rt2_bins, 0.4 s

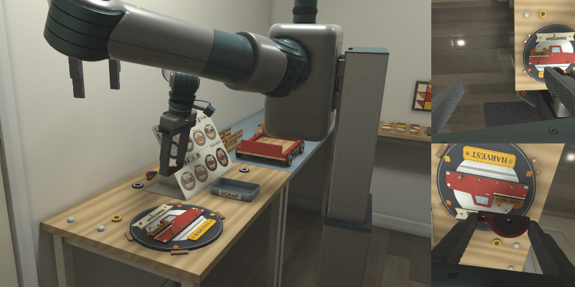R 381 150 231, 17 -3 -99, 9 100 -1, 81. L 485 332 479, 0 0 -100, 0 -100 0, 128. Base. Camera -116 1121 636, 33 -90 -29, -93 -36 2

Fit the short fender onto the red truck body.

0 127 129 45 128 128 127 114 128 127 128 128 128 128 0 128 128 128
